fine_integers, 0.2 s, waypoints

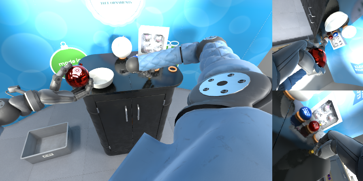R 388 -629 986, -24 -35 -91, 31 -91 27, 0, tips 16 40 123, 24 51 124, 6 44 74, -13 40 66. L 466 -255 1186, -5 -87 49, 30 45 84, 67, tips 17 -7 123, 28 -90 124, 6 -91 124, -16 -84 121. Head -54 44. Camera 81 -69 1471, 42 -58 -70, -81 -59 0
38795,-62859,98596,27630,3870,-4185,0,1646,3999,12319,2386,5136,12433,560,4380,7388,-1313,4026,6576,46555,-25463,118603,10597,1112,-3005,6693,1703,-720,12340,2755,-9036,12447,560,-9090,12448,-1594,-8436,12096,-9380,7665

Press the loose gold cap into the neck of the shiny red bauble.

38793,-62863,98597,27631,3867,-4191,0,1760,4864,11979,2294,4249,12027,560,4377,7103,-1312,4025,6291,46542,-25467,118612,10598,1111,-3002,5219,2059,-4619,11544,2555,-6435,12335,460,-7701,12266,-1610,-8413,12095,-9380,7665
